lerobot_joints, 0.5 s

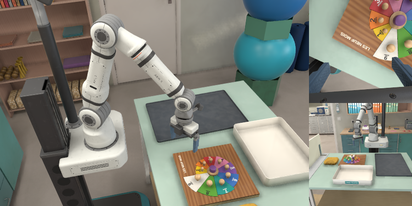R joints 27 14 125 1 42 -62, 417 -179 182, -1 1 -100, 57 -82 -1, 110. Torso joints 550. Base. Camera 199 -983 1005, 10 80 -59, 98 -18 -6
{"j1.pos": 26.8, "j2.pos": 13.6, "j3.pos": 125.3, "j4.pos": 0.5, "j5.pos": 41.7, "j6.pos": -62.3, "grip.pos": 100, "t1.pos": 549.6, "forward.pos": 0.0, "left.pos": 0.0, "turn_left.pos": 0.0}

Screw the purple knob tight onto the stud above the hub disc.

{"done": true}
